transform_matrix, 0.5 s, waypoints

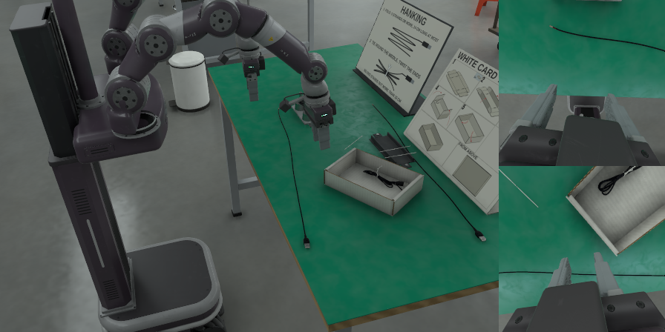R 556 -281 102, 11 -2 -99, -2 -100 1, 40. L 446 58 123, 1 0 -100, -16 -99 0, 80. Base. Camera 110 -1386 838, 17 81 -56, 97 -25 -7
right matrix: 0.994 -0.015 0.107 0.556 -0.014 -1.000 -0.016 -0.281 0.107 0.014 -0.994 0.102; gripper: 0.040
left matrix: 0.987 -0.163 0.009 0.446 -0.163 -0.987 -0.001 0.058 0.009 0.000 -1.000 0.123; gripper: 0.080
base: 0.000 0.000 0.000

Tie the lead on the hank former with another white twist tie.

right matrix: 0.994 -0.015 0.110 0.554 -0.014 -1.000 -0.016 -0.282 0.110 0.014 -0.994 0.103
left matrix: 0.987 -0.162 0.011 0.445 -0.162 -0.987 -0.001 0.058 0.011 -0.001 -1.000 0.123
base: 0.057 0.003 -0.004
